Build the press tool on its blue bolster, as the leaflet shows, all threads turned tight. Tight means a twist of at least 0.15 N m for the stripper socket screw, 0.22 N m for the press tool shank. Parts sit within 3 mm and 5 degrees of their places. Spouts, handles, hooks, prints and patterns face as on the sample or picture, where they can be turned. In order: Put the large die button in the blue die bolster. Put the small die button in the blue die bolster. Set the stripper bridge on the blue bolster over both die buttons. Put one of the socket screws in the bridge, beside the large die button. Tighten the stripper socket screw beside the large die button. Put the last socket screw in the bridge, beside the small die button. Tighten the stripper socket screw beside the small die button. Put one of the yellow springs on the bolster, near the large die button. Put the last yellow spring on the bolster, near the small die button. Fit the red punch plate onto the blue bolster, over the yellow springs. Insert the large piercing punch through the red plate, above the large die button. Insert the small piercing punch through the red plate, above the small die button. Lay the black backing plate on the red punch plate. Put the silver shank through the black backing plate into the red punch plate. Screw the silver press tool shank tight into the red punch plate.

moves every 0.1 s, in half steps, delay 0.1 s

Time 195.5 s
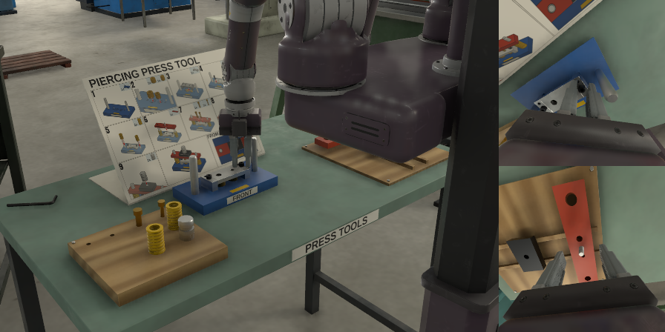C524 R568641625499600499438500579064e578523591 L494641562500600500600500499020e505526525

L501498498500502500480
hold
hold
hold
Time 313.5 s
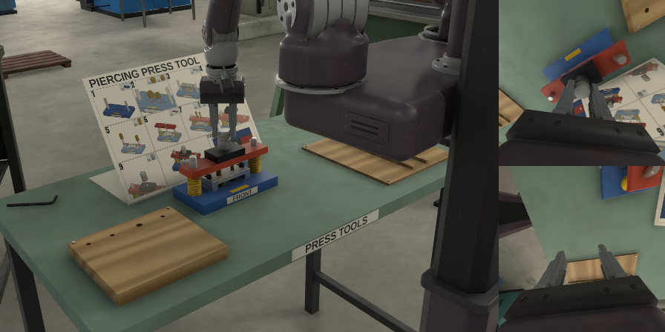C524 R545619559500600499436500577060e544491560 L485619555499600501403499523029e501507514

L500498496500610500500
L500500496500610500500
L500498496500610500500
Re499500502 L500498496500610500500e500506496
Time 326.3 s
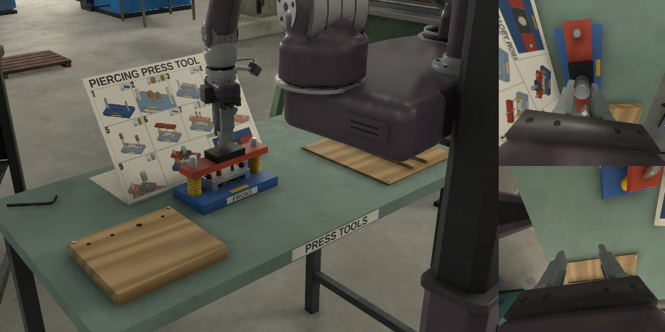C524 R545619559500600499436500577060e543491561 L484620554500600501522501402029e501508514

L502498497500610500500
L502498497500610500500
L502498497500610500500
L502498497500610500500
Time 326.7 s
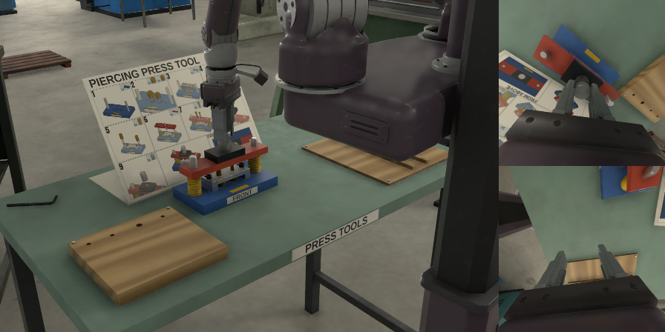C524 R545619559500600499436500577060e543491561 L485620554499600501445500417029e501508514

L502498497500610500500
L502498497500608500500
L502498497500608500500
L502498497500610500500
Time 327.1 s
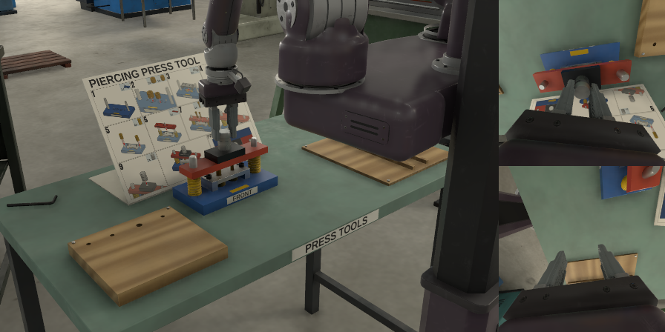C524 R545619559500600499436500577060e543491561 L485620555499600501402500483029e501508514

L500498496500610500500
L500498496500610500500
L500498496500610500500
Re499500502 L500498496500610500500e500506496
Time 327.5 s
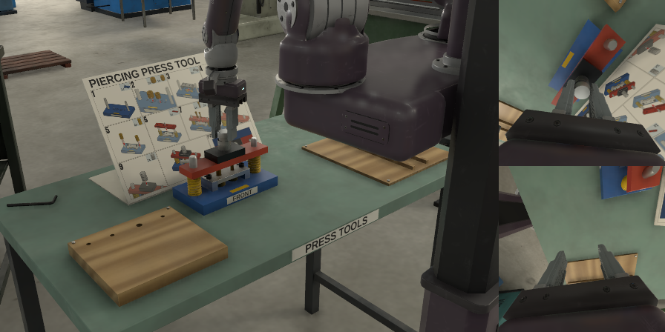C524 R545619559500600499436500577060e543491561 L485620555500600501420499560029e501507514

L500498496500610500500
L500498496500610500500
L500498496500608500500
L499498497500610500500
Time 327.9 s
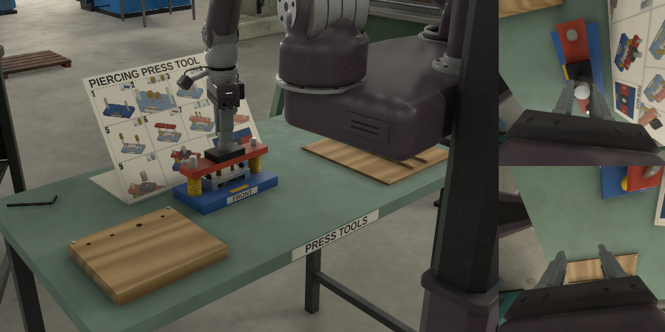C524 R545619559500600499436500577060e543491561 L485620554500600501488499599029e501508514

L499498497500610500500
L499498497500610500500
L499498497500602500510
L499498497500564500509
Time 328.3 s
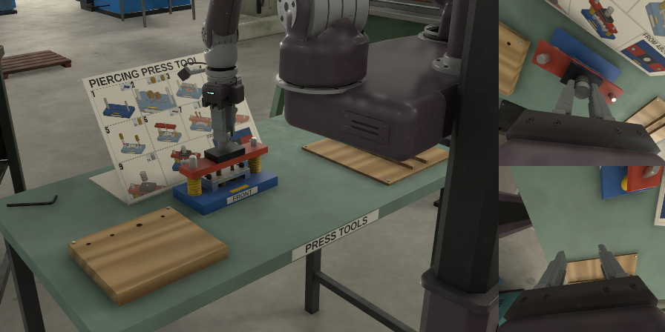C524 R545619559500600499436500577060e543491561 L485620554500600501564500577029e501508514

L501498498500524500500
hold
L501498498500492500500
L501498498500454500500
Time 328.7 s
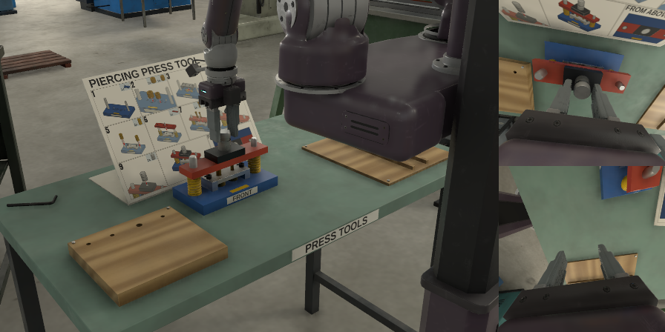C524 R545619559500600499436500577060e543491561 L485620554500600500577500563039e501508514

L501498498500414500500
L501498498500394500500
L501498498500390500500
L501498498500388500500
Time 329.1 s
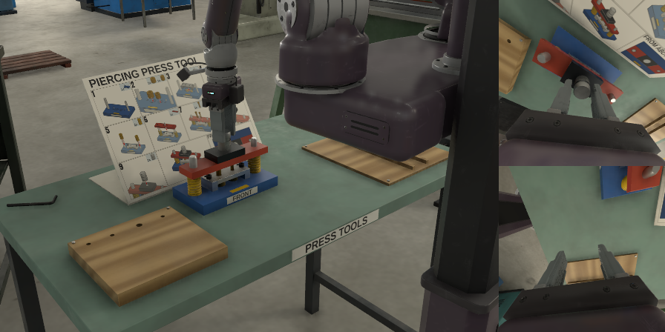C524 R545619559500600499436500577060e543491561 L485620554500600500526500597038e501508514

L501498498500390500500
L501498498500390500500
L499498497500390500500
L499498497500390500500
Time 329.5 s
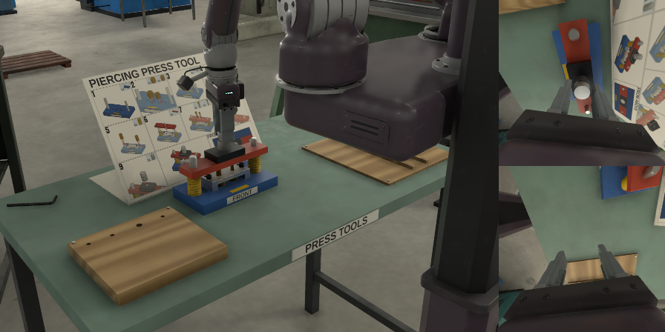C524 R545619559500600499436500577060e543491561 L485620554500600501447499585038e501508514

L501498498500392500500
L501500498500390500500
L502500497500392500500
Re498500499 L502498497498392499500e502506497
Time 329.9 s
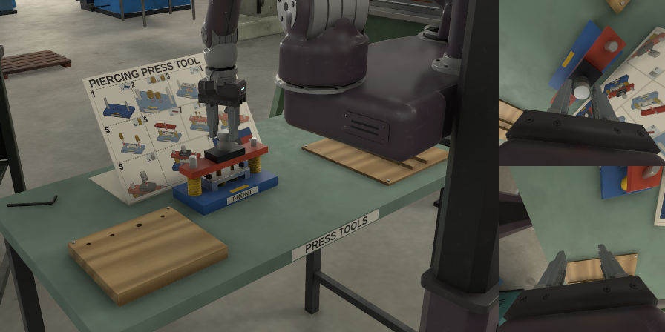C524 R545619559500600499436500577060e543491561 L485620554500600501402499520038e501507514

L501498498498390499500
L501498498500390500500
L501498498500390500500
L501498498500390500500
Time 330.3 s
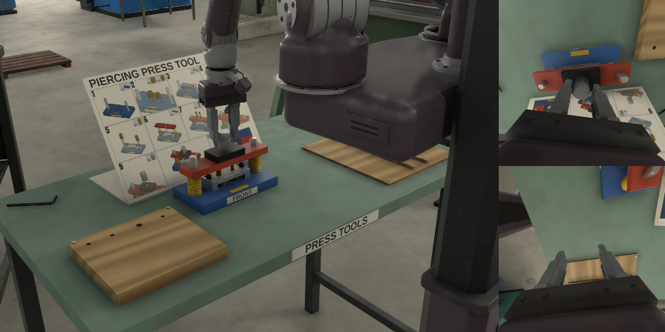C524 R545619559500600499436500577060e543491561 L485620554500600500418500443038e501508514

L501498498500390500500
L501498498500392500500
L501498498500390500500
L501498498502390501500
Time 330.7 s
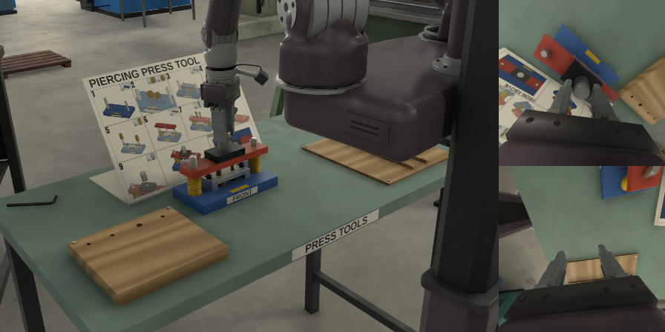C524 R545619559500600499436500577060e543491561 L485620554500600500485500401038e501508514

L501498498502392501500
L501498498500392500500
L501498498500390500500
L501498498500390500500
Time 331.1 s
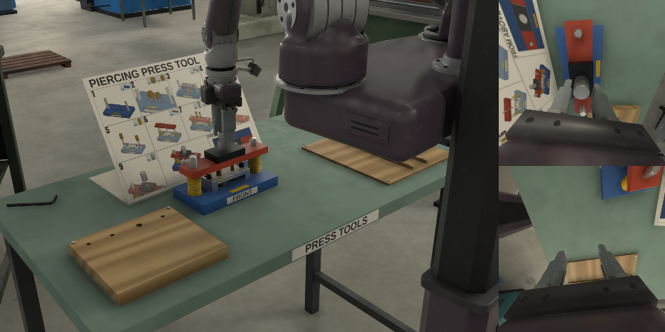C524 R545619559500600499436500577060e543491561 L485620554500600501562501421038e501508514

L501498498500392500500
L501498498500390500500
L501498498500398500500
L499500497500436500500
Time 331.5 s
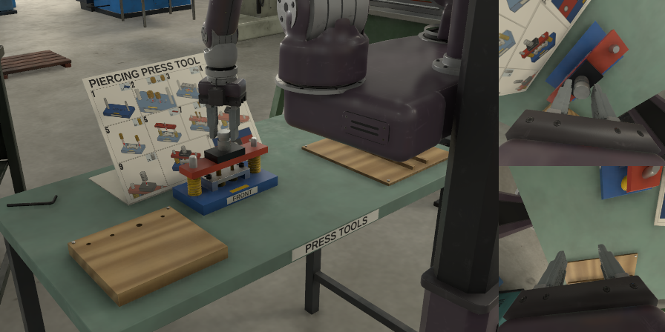C524 R545619559500600499436500577060e543491561 L485620554500600501600500491038e501508514

hold
hold
L502498497500500500462
hold
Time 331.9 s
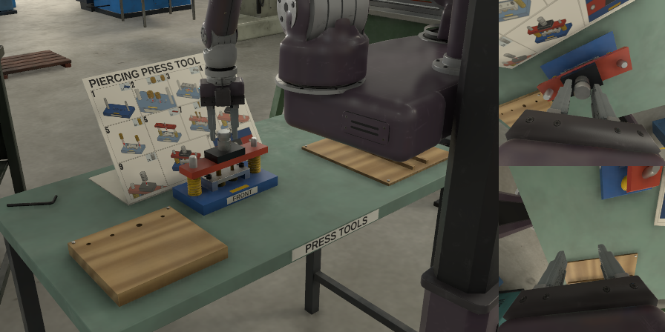C524 R545619559500600499436500577060e543491561 L484620554500600501600500509034e501508514

L501498498
hold
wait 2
L501498498500544500500
L501498498500586500500
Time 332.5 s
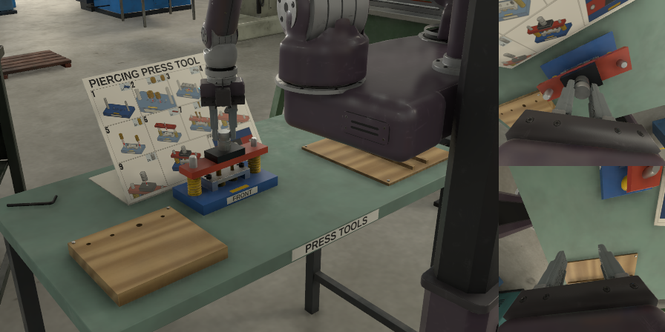C524 R545619559500600500436500577060e543491561 L485620554500600501600500497029e501508514

L501498498500602500500
L501498498500604500500
L501498498502604501500
Re499500502 L501498498502604501500e501506494
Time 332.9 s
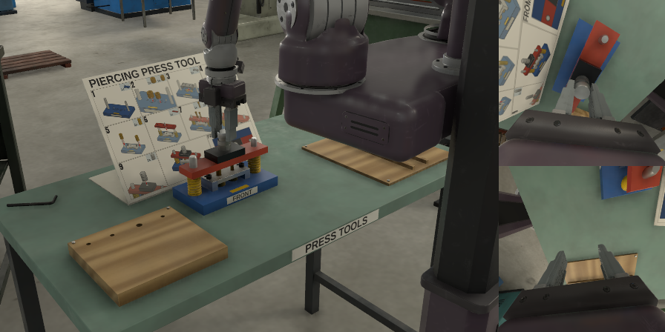C524 R545619559500600499436500577060e543491561 L485620554500600501570501429029e501508514

L501498498500606500500
L501498498500604500500
L502498497500604500500
L502498497500604500500
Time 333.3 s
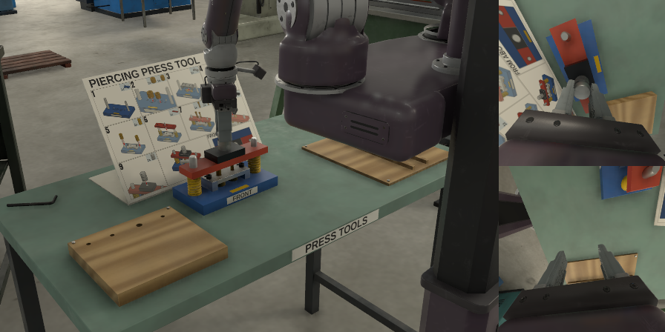C524 R545619559500600499436500577060e543491561 L485620554500600500500500400029e501508514

L502498497500606500500
L502498497500604500500
L502498497500604500500
L502498497501606498500
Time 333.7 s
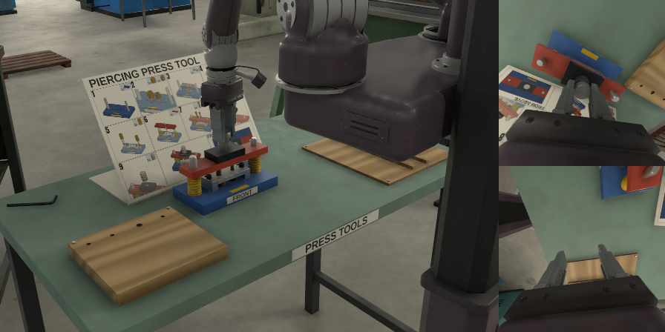C524 R545619559500600499436500577060e543491561 L485620554499600500430500428029e501508514

L502498497501606498500
L502498497500604500500
L502498497500604500500
L502498497500604500500
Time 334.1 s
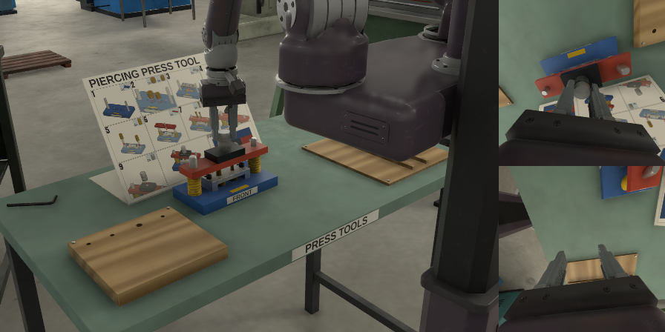C524 R545619559500600499436500577060e543491561 L485620554499600501400499498029e501508514

L500498496500604500500
L500498496500604500500
L500498496500604500500
L500498496500606500500
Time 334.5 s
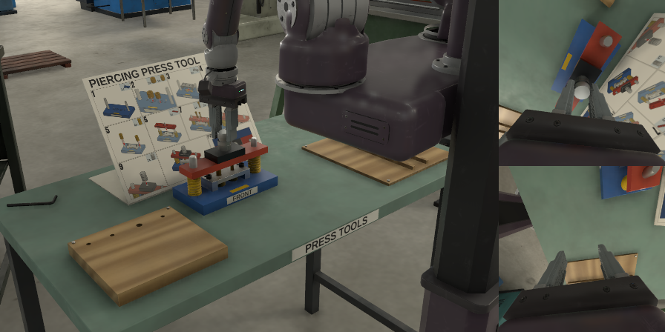C524 R545619559500600499436500577060e543491561 L485620554499600501427499568029e501508514

L500498496500606500500
L499498497500604500500
L499498497500604500500
L499498497500604500500
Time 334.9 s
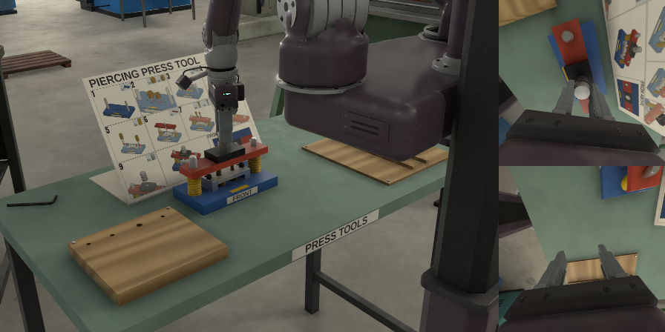C524 R545619559500600499436500577060e543491561 L485620554500600501497499600029e501508514

L499498497500604500500
L499498497500596500510
L499498497500560500509
L501498498500522500500
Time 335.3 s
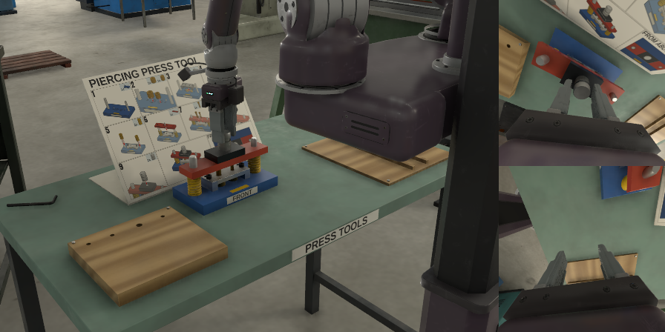C524 R545619559500600499436500577060e543491561 L485620554500600501557500582038e501508514

hold
L502498497500494500500
L502498497500458500500
L501498498500420500500
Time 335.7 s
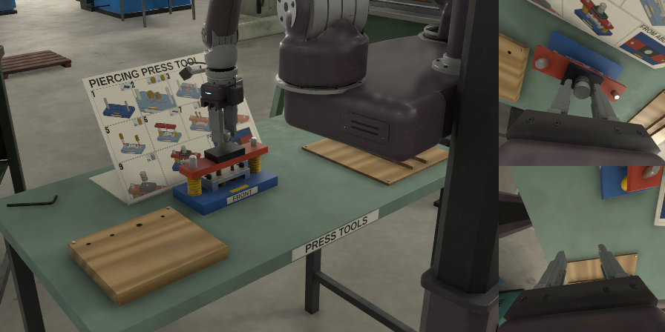C524 R545619559500600499436500577060e543491561 L485620554500600500548500588038e501508514

Re499500502 L501498498500400500500e500506496
L501498498500398500500
L501498498500398500500
L501498498500398500500
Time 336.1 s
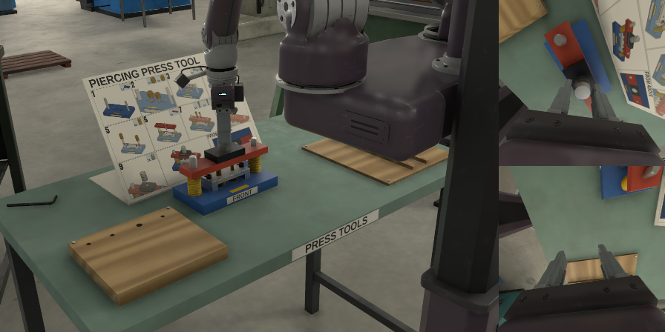C524 R545619559500600499436500577060e543492561 L485620554500600501476499597038e501508514

L501498498500398500500
L501498498500398500500
L499498497500398500500
L499498497500400500500
